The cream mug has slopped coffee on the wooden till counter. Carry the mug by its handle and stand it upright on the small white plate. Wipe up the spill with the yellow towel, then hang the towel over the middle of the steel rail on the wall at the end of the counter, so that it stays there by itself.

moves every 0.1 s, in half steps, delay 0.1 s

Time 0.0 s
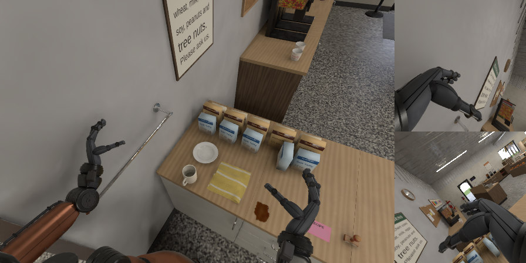C552 R546613302471494595595491529081t513490603i518589604m503590605r489590602e504622181 L421625353568495573569539439080t513510603i518411604m503411605r489410602e377625236

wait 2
Li501500500r500509501
L500500500m501500500r500536496
Li502500500m502500500r502553473
Lr502543457
Lr502519463
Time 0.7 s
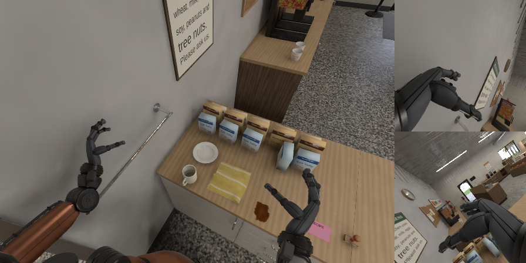C552 R546613302471495595595491529081t513490603i518589604m503590605r489590602e504622181 L421625353568495573569539439080t513510603i519411604m505411605r490458587e377625236

hold
Lr500501494
Lt500499500i500501500m500501500r500500496
L506506504498500502500
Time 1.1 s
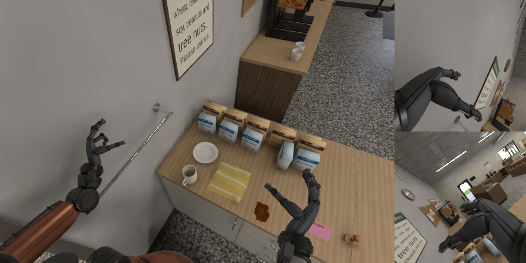C552 R546613302471495595595491529081t513490603i518589604m503590605r489590602e504622181 L421625353568495573569539439080t513511603i520411604m505411605r491467558e377625236

L514516512494502504500t500498501i500502501m500502500
L529534523488506506500m500502500
L541550533482508509500t500497501
L551562536476506511500t500494502i500503501r500500499
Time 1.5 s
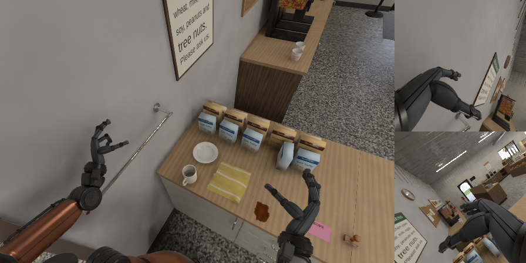C552 R546613302471494595595491529081t513490603i518589604m503590605r489590602e504622181 L425630356570502571566537434080t513508604i520413605m505413605r491467556e379622243

L557570538474506513500t500489502i500505501m500504500r500500498
L561576536474506515500t500496501i500501500m500502500r500499500
L559580532472504513500t500486502i500505501m500507501r500499499
L557584526472500513500t500501499i500502499m500504500r500500501
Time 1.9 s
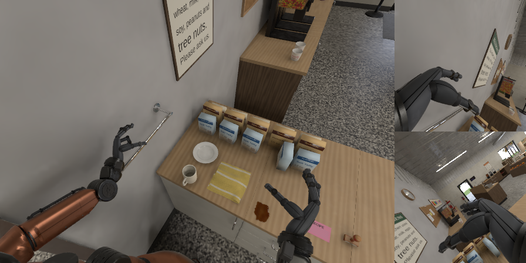C552 R546613302471495595595491529081t513490603i518589604m503590605r489590602e504622181 L438647364572523566559529425072t513501606i520417606m505415605r491466555e386616257

L557586518472498513500i500503499m500504499
L552588510472494513500i500501499m500503500
L548592505472490513500t500502499i500503500m500504500
L542596499472488513500t500498499i500504500m500504500
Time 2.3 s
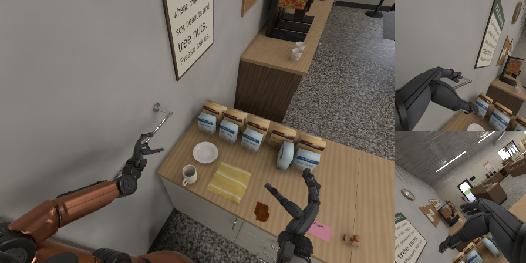C552 R546613302471495595595491529081t513490603i518589604m503590605r489590602e504622181 L451670368566545561560517422067t513501605i520421605m505422605r491466556e393614274

L536598495472484511500i500505500m500504500
L528600489474480509500t500497500i500504500m500504500
L518602487478478509500t500495500i500504500m500504500
L512604486480476507500t500495500i500505500m500505500
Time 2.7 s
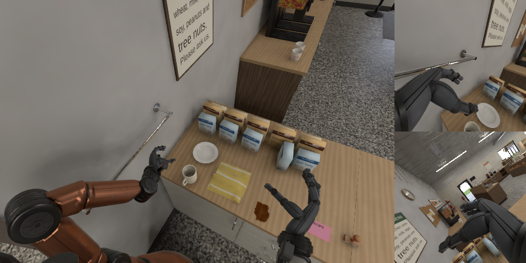C552 R546613302471495595595491529081t513490603i518589604m503590605r489590602e504622181 L456689367555559559569508428059t513498605i520426605m505426605r491466556e400617294

L506606486484476504500t500496500i500505500m500504500
L502606484490476502500t500495500m500503500
L498606484494476500500t500493500i500503500m500503500r500500499e559566598
L496606484498476498500t501482498i500508499m500509498r500500498
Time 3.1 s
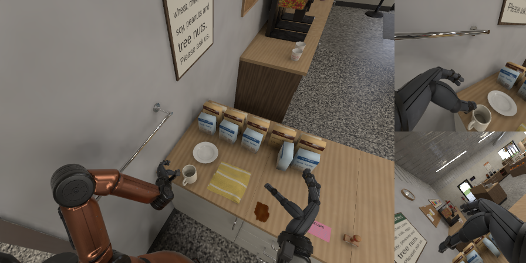C552 R546613302471495595595491529081t513490603i518589604m503590605r489590602e504622181 L457713364543566561581503441048t513492605i520431605m505431605r491466556e412629316

L494606486502478496500t500494500i500503500m500503500r500500499
L496608490508482494500t499504500i500497500m500497500r500500501
L498608496514486492500m500495501
L500602504518490489500
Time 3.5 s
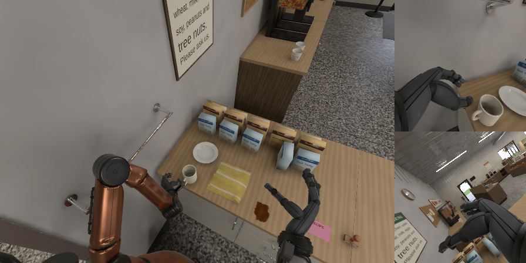C552 R546613302471495595595491529081t513490603i518589604m503590605r489590602e504622181 L456736362535563569589501454040t513486604i520433605m505433605r491466555e427650333

L502592510520494487500e543618545
L502570510518498489500t500501500
L502546508514500492500
L502524506508502494500
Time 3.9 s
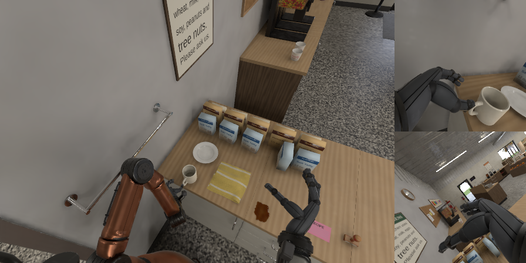C552 R546613302471495595595491529081t513490603i518589604m503590605r489590602e504622181 L456754364537550578591500457045t512490604i520431605m505432605r491466556e434671340

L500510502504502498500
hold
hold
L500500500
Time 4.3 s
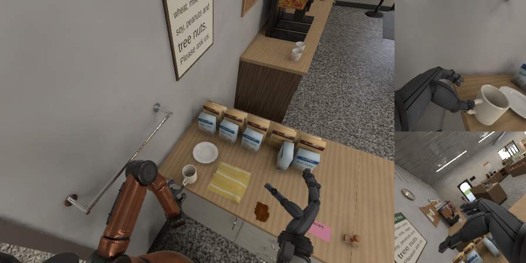C552 R546613302471495595595491529081t513490603i518589604m503590605r489590602e504622181 L457756365538547580590500457046t512490604i520431605m505432605r491466556e435673341

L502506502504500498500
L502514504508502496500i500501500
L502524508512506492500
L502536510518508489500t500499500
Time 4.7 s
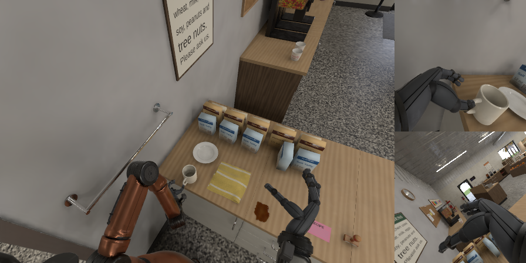C552 R546613302471495595595491529081t513490603i518589604m503590605r489590602e504622181 L457758366540543581590500456045t512490604i520432605m505432605r491466556e436678341

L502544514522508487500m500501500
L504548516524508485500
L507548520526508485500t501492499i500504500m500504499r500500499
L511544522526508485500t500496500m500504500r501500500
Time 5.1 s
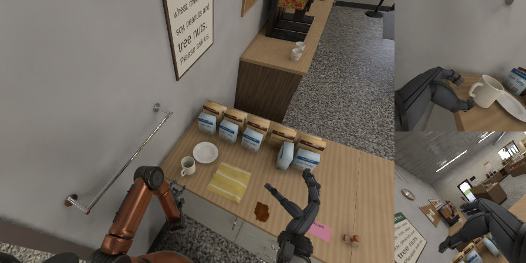C552 R546613302471495595595491529081t513490603i518589604m503590605r489590602e504622181 L458768370549521584586499450042t513487604i520433605m505433605r491466556e439694342

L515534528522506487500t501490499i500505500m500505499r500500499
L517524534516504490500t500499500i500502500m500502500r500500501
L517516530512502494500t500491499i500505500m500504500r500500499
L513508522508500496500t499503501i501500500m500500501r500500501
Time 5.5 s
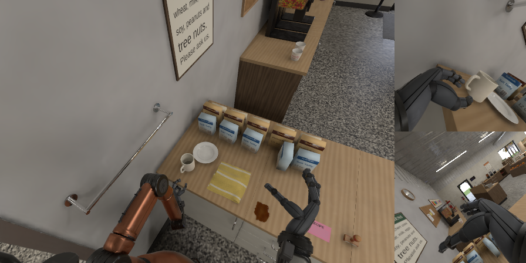C552 R546613302471495595595491529081t513490603i518589604m503590605r489590602e504622181 L462773376553507584585500447032t513481604i520437605m505437605r492466555e441704340

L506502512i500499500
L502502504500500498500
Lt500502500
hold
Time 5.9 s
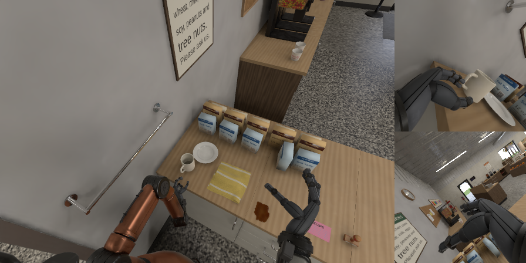C552 R546613302471495595595491529081t513490603i518589604m503590605r489590602e504622181 L463774378553504585585500447034t512484605i520437605m505437605r492466556e442706340

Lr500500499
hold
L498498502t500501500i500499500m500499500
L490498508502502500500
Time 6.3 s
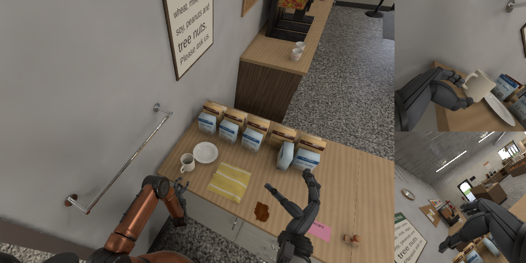C552 R546613302471495595595491529081t513490603i518589604m503590605r489590602e504622181 L463774378553504585585500447034t512484604i520437605m505437605r492466555e442705340

L479498519502504500500t500504500i500497500m500497500
L465496531500506500500
L457496541500508500500t500502500
L467496549500506500500
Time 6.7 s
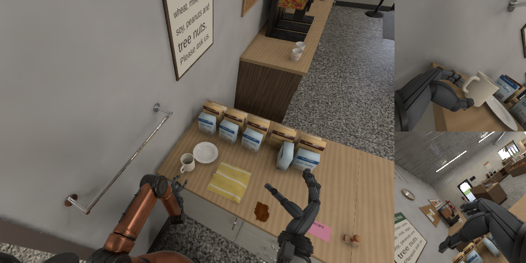C552 R546613302471495595595491529081t513490603i518589604m503590605r489590602e504622181 L457774383556503583583500444040t512487605i520434605m505435605r492466555e437703342

L488498552500504502500t501498500m500501500
L507500550t501492499i500503500m500504499
L521502543500502500500t500497500m500503500
L523502533t501490499i500505500m500505499r500500499
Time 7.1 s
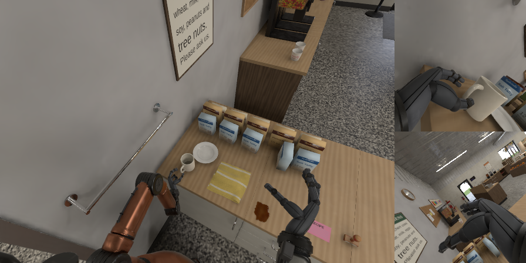C552 R546613302471495595595491529081t513490603i518589604m503590605r489590602e504622181 L456774395559503581581501441033t513482604i520436605m505437605r492466555e436703342

L517500524t500502500i500501500m500500501r500500501
L508500512m500499500r500500501
L502500504
hold
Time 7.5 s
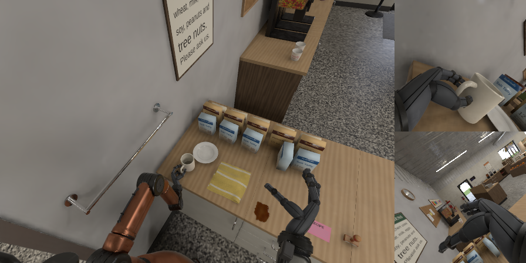C552 R546613302471495595595491529081t513490603i518589604m503590605r489590602e504622181 L459774399559503581581500441033t513483604i520437605m505438605r492466556e436703342

hold
Lt500496500i500505500m500505500
hold
Lt500496500i500505500m500505500
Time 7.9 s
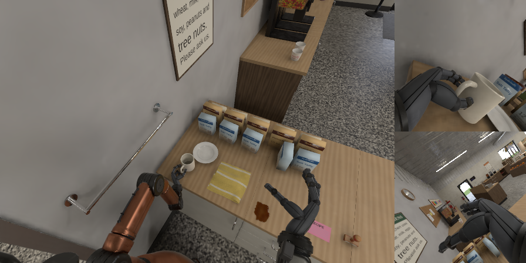C552 R546613302471495595595491529081t513490603i518589604m503590605r489590602e504622181 L459774399559503581581500441028t513481604i520441605m505441605r492466556e436703342

Lt500497500i500505500m500505500
Lt500497500i500505500m500505500
Lt500497500i500505500m500505500
Lt500497500i500505500m500505500
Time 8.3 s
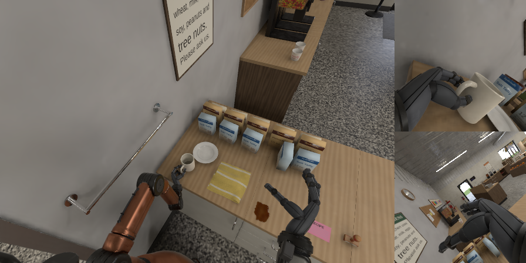C552 R546613302471495595595491529081t513490603i518589604m503590605r489590602e504622181 L459774399559503581581500441020t513478604i520446605m505446605r492466556e436703342

Lt500497500i500505500m500505500
Lt500496500i500505500m500505500
Lt500502500i500505500m500505500
Li500505500m500505500
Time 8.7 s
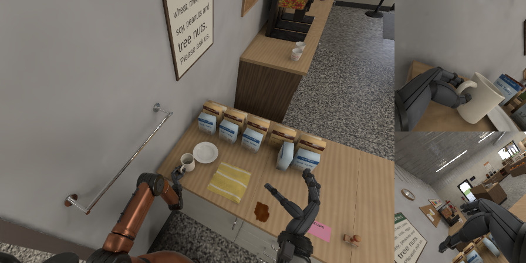C552 R546613302471495595595491529081t513490603i518589604m503590605r489590602e504622181 L459774399559503581581500441010t513475604i520452606m505452605r492466556e436703342

Li500506500m500505500
Lt500495499i500502499m500501499
Lt501482495i498507496m500506496r500500498
Lt500495500i500502499m500502500r500500499
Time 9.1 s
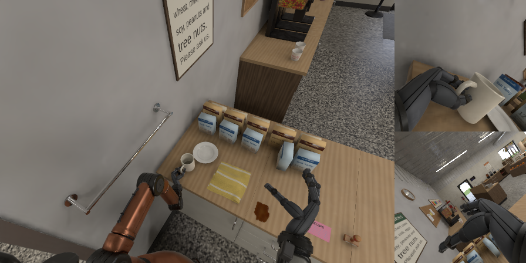C552 R546613302471495595595491529081t513490603i518589604m503590605r489590602e504622181 L459774399559503581581500441005t513475604i520457606m505457605r492466556e436703342

Lt500499501
Li501500500m500498501
Lt501487495i498508497m499506496r500500499
L500498500t503474487i496514493m499512492r500500497
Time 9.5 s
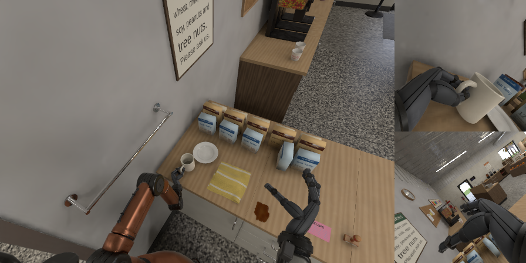C552 R546613302471495595595491529081t513490603i518589604m503590605r489590602e504622181 L459774399559503581581500441000t513468603i520460604m505459604r492466555e436703342

L500488502504500496500t500499500i500499500m500499500r500500501
L502476502510500492500t501497500i499501500m501499501r500500501
L504458504516498488500t503484493i498508496m500505497r500499499
L506442506520498485500t505471483i495516491m499513491r500500497
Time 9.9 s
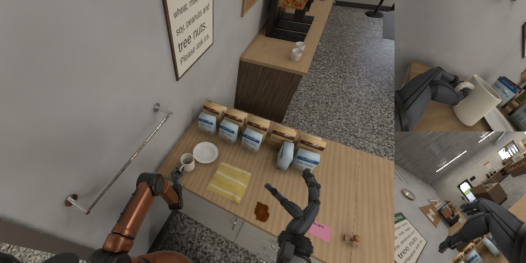C552 R546613302471495595595491529081t513490603i518589604m503590605r489590602e504622181 L459770399559497581581500441000t513466603i519459605m505460603r492466554e436702342

L514436512522496485500t504474485i496515492m498512493r500500498
L525444519518494487500t504472483i495516491m498511493r500500498
L543462539512490492500i495514492r500499498
L562482554506488496500t505471483i495515492m499511493
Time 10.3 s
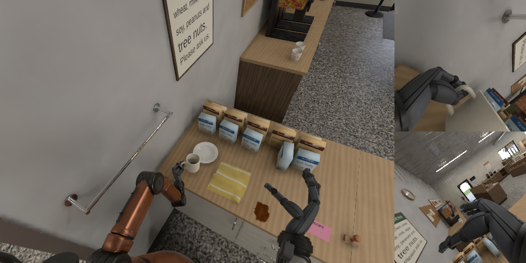C552 R546613302471495595595491529081t513490603i518589604m503590605r489590602e504622181 L463758403554481582583500445000t513464602i519461604m505464602r492465550e438700342

L574494564502486498500r500499498
L580498566500484500500r500499498
L574504560496486502500m499511493
L562510550494488502500t506470482
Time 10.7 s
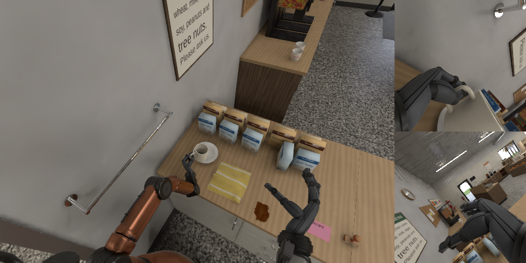C552 R546613303471495595595491529081t513490603i518589604m503590605r489590602e504622181 L479757418545480587589501454000t512465602i519461604m504464602r491463547e448712336

L543512537494492502500
L527512521494496502500
L514508510
L504502502498500500500
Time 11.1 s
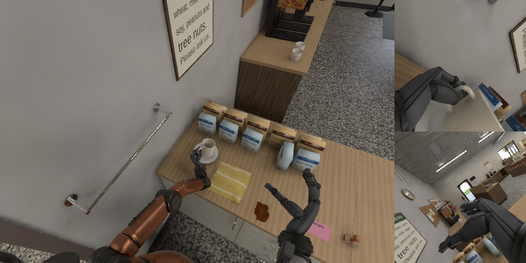C552 R546613302471495595595491529081t513490603i518589604m503590605r489590602e504622181 L486760425541484590591501459000t512465603i519461604m504464602r491463547e454724328

hold
hold
L496502512496500500500
L493506522492500502500
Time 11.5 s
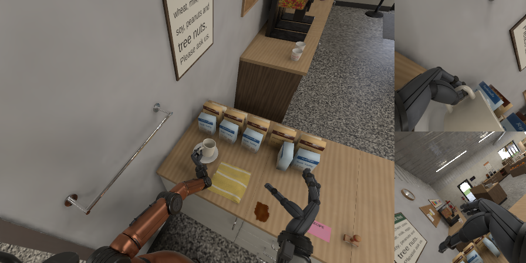C552 R546613302471495595595491529081t513490603i518589604m503590605r489590602e504622181 L487760425541485590591501459000t512465603i519461604m504464602r491463547e454725327

L491512522488500504500
L492516516488500504500i495516491
L490516504488500504500
L488518492488500502500
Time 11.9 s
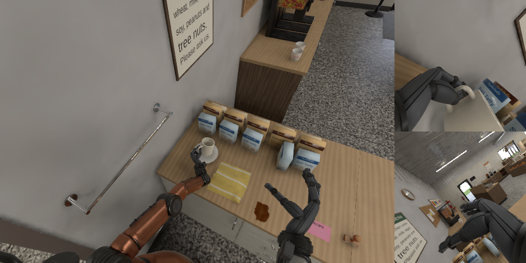C552 R546613302471495595595491529081t513490603i518589604m503590605r489590602e504622181 L485764430541494591591500459000t512465602i519461604m504464602r491463547e453726328

L486518488490500502500i495516491
L488520488492500504500
L490518490492500504500
L492516492492500502500
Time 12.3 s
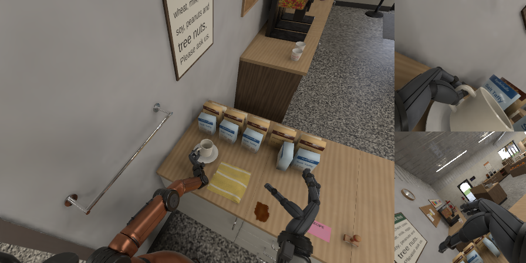C552 R546613302471495595595491529081t513490603i518589604m503590605r489590602e504622181 L482768427541502591591500459000t513465603i519461604m504464602r491463547e450720332

L496508496
hold
hold
L500500500500500502500
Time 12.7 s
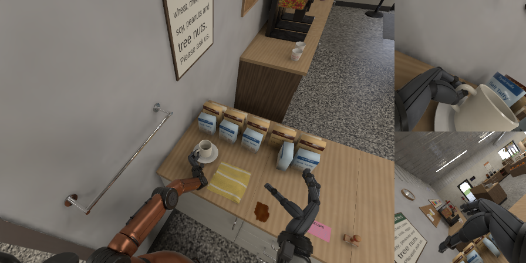C552 R546613302471495595595491529081t513490603i518589604m503590605r489590602e504622181 L481770427541504591591499459000t513465603i519461604m504464602r491463547e450720332

hold
hold
Lt505476488i496512494m499508495
L500498498t501491497i499504498m500503498
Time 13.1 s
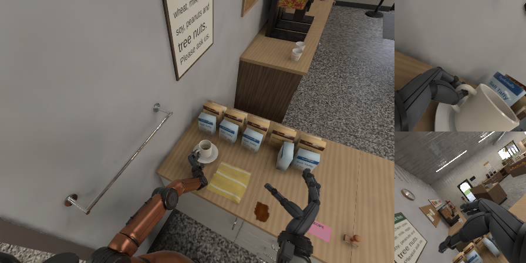C552 R546613302471495595595491529081t513490603i518589604m503590605r489590602e504622181 L481770427541505591591500459000t513465603i519461604m504464602r491463547e450720332

Lt500501500i500499500m500499500
Lt499503500i500498500m500497500
L498498498t499505500i499496500m500495500
Lt499517501i500482500m501480502r500502503
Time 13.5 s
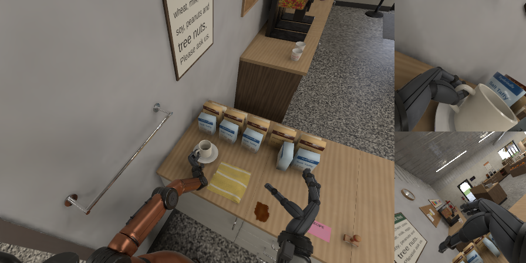C552 R546613302471495595595491529081t513490603i518589604m503590605r489590602e504622181 L481770426541505591591500459000t513467603i520458605m505462602r491463547e449719332

Li500481501m501478503r500503505
Lt500513501i500483500m500481502r500502506
Lt500509501r500501505
Lt500507501
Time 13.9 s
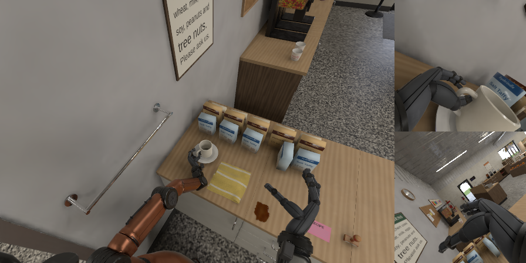C552 R546613302471495595595491529081t513490603i518589604m503590605r489590602e504622181 L481770426541505591591500459030t512482604i520439605m506439605r492466553e449719333

Lt500506500r500500502
L500500498t500505500m500499500
L494500490t500505500i500499500m500498500
L485496480498500502500t500505500i500497500m500497500
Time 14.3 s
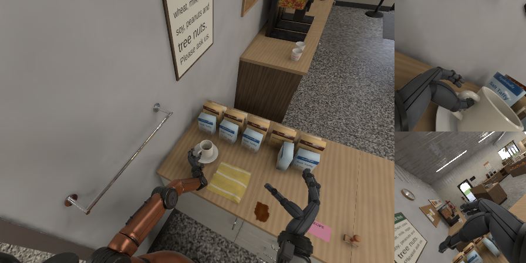C552 R546613302471495595595491529081t513490603i518589604m503590605r489590602e504622181 L481770425541505591591500459040t512488604i520436605m505436605r492466555e449718333

L475492467t500501500i500497500m500497500
L471492455498502502500i500496500m500496500
L483492456494504504500
L503492464490504508500t500501500i500497500m500497500
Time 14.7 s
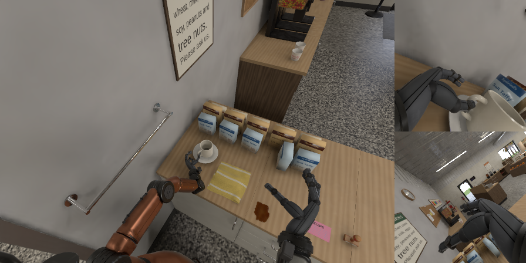C552 R546613302471494595595491529081t513490603i518589604m503590605r489590602e504622181 L476769418542508590591500458045t512490604i520433605m505432605r492466555e445707338

L527494467484506514500
L545494467479508519500t500502500i500498500m500498500
L551494468477508519500
L553492468475510521500t500502500i500498500m500498500
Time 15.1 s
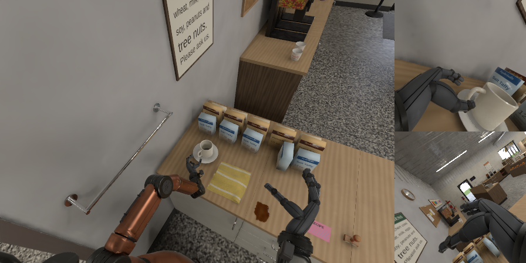C552 R546613302471495595595491529081t513490603i518589604m503590605r489590602e504622181 L483768410545524586588504453049t512491604i520430605m506430605r492466555e448699338

L553492468475510521500
L555494466475510521500t500502500i500498500m500498500
L555494466475510521500t500502500i500498500
L555496468475510521500t500502500m500498500
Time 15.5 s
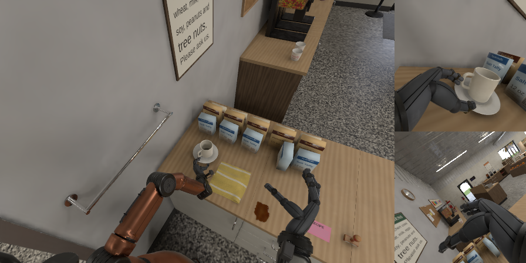C552 R546613302471495595595491529081t513490603i518589604m503590605r489590602e504622181 L495767403545547576583508445052t512493604i520428605m506428605r492466555e452691337

L555498468475510521500t500502500i500498500
L555504468475510521500t500502500m500498500
L555512468475510523500
L555520466473510523500
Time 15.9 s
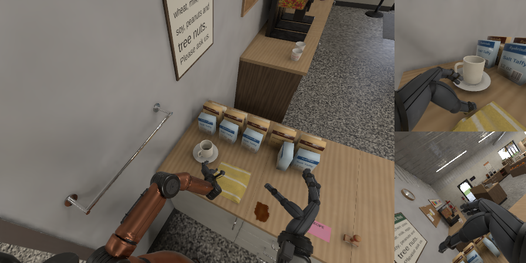C552 R546613302471495595595491529081t513490603i518589604m503590605r489590602e504622181 L509769395541570559577509437057t512495604i520426605m506426605r492466555e458689333

L551528468475510519500
L545534475478510517500
L535528481484508512500
L522520485490504508500
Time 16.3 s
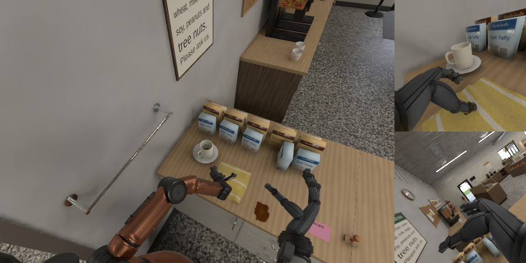C552 R546613302471495595595491529081t513490603i518589604m503590605r489590602e504622181 L518775389535582545572507430057t512496604i520426605m506425605r492466555e464695329

L512510492494502504500
L504504496
hold
hold
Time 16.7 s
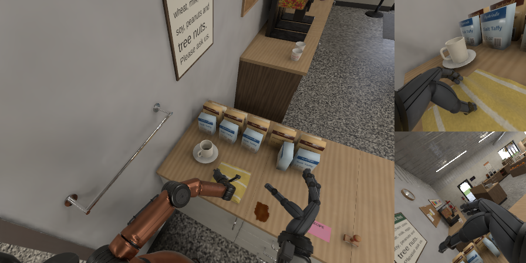C552 R546613302471495595595491529081t513490603i518589604m503590605r489590602e504622181 L520778387533585541570506429057t512496604i520426605m506425605r492466555e466696328

hold
hold
hold
L500498502
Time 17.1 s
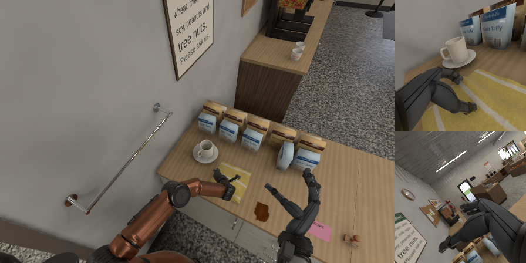C552 R546613302471495595595491529081t513490603i518589604m503590605r489590602e504622181 L520778388534585541570506429057t512496604i520426605m506425605r492466555e466696328

hold
hold
hold
L500502500
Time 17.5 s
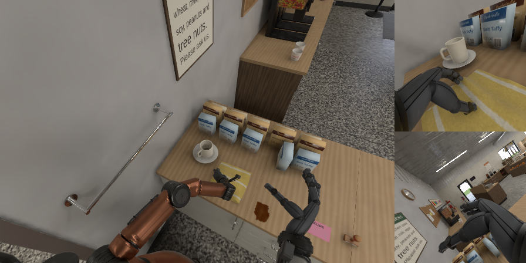C552 R546613302471495595595491529081t513490603i518589604m503590605r489590602e504622181 L520778388534585541570506429057t512496604i520426605m506425605r492466555e466696328

L500506500
L500508498
L500510498
L500510500
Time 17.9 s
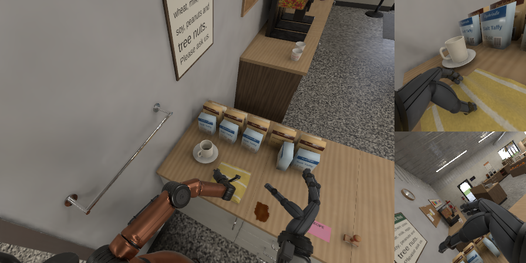C552 R546613302471495595595491529081t513490603i518589604m503590605r489590602e504622181 L520779388534585541570506429057t512496604i520426605m506425605r492466555e466698327

L498510500
L498508500
L500508500
L500510500
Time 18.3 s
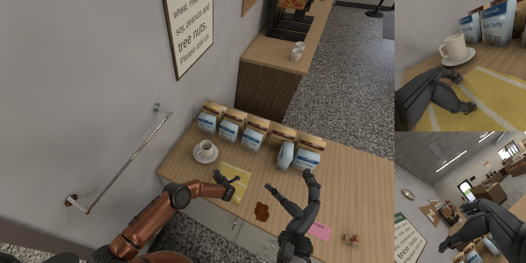C552 R546613302471495595595491529081t513490603i518589604m503590605r489590602e504622181 L520781388534585541570506429057t512496604i520426605m506425605r492466555e466700327

L500510500
L500510500
L500510500
L500500500
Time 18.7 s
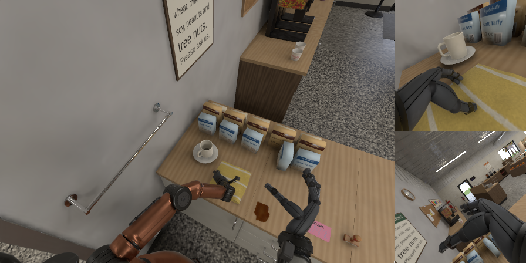C552 R546613302471494595595491529081t513490603i518589604m503590605r489590602e504622181 L520783388534585541570506429057t513496604i520426605m506425605r492466555e467702326

L500498500
Lm499500501
hold
hold
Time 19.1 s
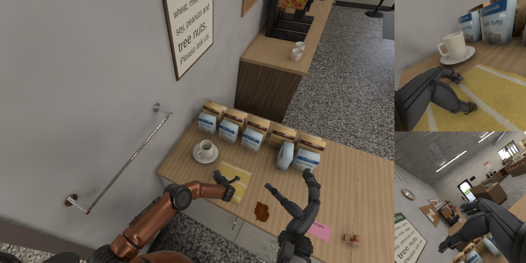C552 R546613302471495595595491529081t513490603i518589604m503590605r489590602e504622181 L521783388534585541570506429058t513496604i520426605m505425605r492466555e466701327

hold
L500506500
L498512498t500495500i500506500m500505500
hold
